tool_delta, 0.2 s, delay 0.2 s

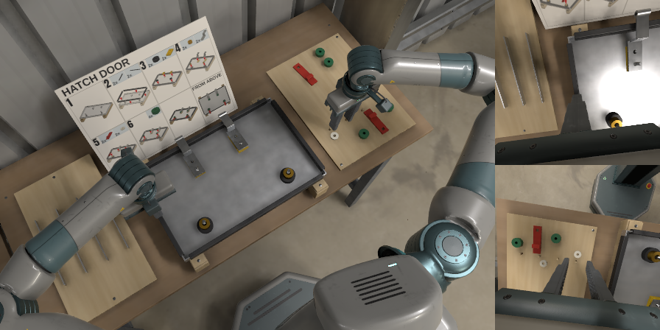R 256 1069 559, 0 100 0, -84 0 -54, 40. L -231 1085 305, 0 100 0, 85 0 53, 0. Base. Camera 1169, 0 93 37, 100 0 0

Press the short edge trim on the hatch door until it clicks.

R500500500 L500501512500500500501 B500500500
